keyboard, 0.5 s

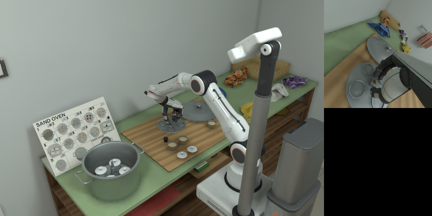R 36 1063 1623, 1 100 0, 77 0 63, 36, tips 21 38 177, 34 95 178, 9 95 178, -14 57 94, -30 55 84. Base. Camera 1110, -1 51 86, 100 2 0

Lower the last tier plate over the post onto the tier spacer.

> f9 x2 thumb 0 3 0 index 0 -3 0 middle 0 -3 0
